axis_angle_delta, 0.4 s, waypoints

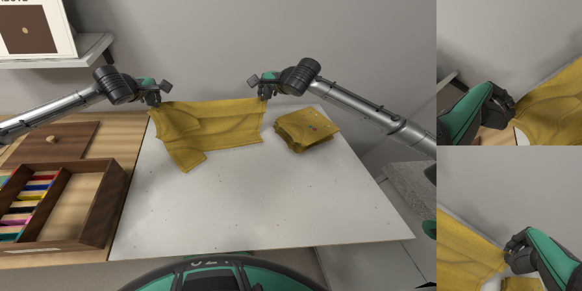R 587 -209 1023, 27 0 -96, 96 -2 27, 0, tips 16 46 121, 22 58 125, 4 56 124, -12 52 122, -28 54 109. L 587 166 1019, 26 -1 -97, -97 2 -26, 0, tips 18 -44 122, 24 -59 126, 4 -58 125, -12 -53 122, -28 -55 109. Base. Head -5 48. Camera 101 -7 1373, 63 -6 -78, -9 -100 0

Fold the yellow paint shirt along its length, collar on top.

right position: 1.3 0.0 -1.8; rotation: 0.06 -0.99 -0.15 3.1; thumb: 0.3 2.4 -1.3; index: -0.3 -1.7 -0.7; middle: 0.1 -0.7 -0.3; ring: 0.0 0.1 0.0; little: 0.0 0.0 0.0
left position: 1.3 0.0 -1.8; rotation: -0.06 -1.00 -0.01 3.0; thumb: 0.2 -2.6 -1.4; index: -0.3 1.9 -0.8; middle: 0.1 1.0 -0.5; ring: 0.0 0.1 0.0; little: 0.0 0.0 0.0
